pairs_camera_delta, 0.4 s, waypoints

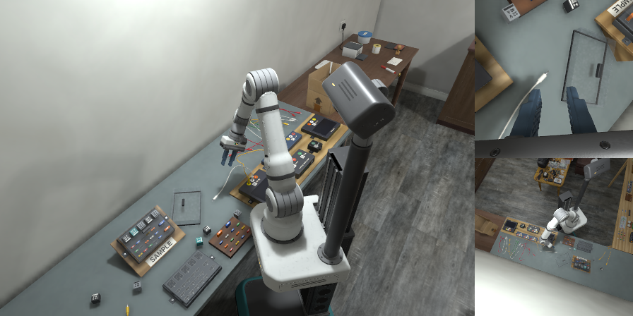R -49 23 1535, -31 90 30, -84 -12 -52, 27. Base. Camera 1279, -4 -73 -68

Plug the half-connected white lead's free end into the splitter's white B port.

position x=-28 y=+53 z=+36 rotation rx=-15.3 ry=+19.7 rz=+4.6 | base forward=+0 left=+0 turn_left=+0.0
